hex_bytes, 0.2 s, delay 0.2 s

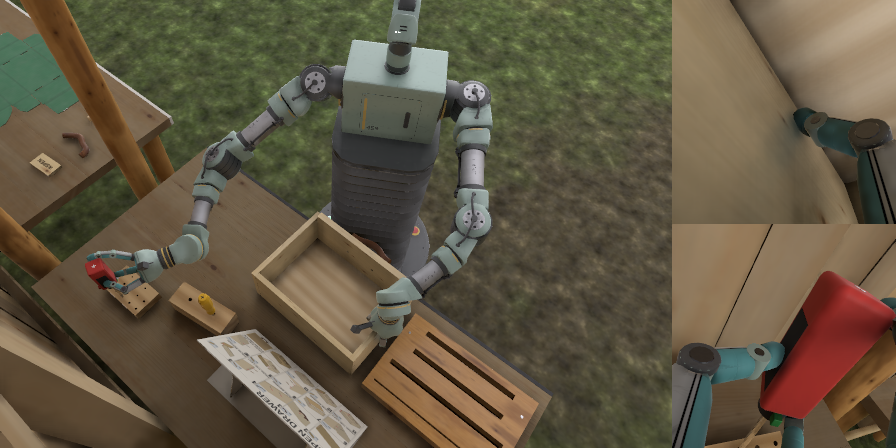R -595 1191 535, -90 1 -43, -43 -1 90, 83, tips 0 -7 139, 64 42 147, -49 41 150. L 159 1332 442, -1 100 0, -75 -1 66, 7, tips 0 16 146, 4 -8 143, -5 -8 142. Base. Camera 2141, 2 86 52, 100 -2 0

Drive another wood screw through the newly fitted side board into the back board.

8718087FD80080080085D800800800800800800800800800802803800800800800ACB800800800800800800800800800800800800
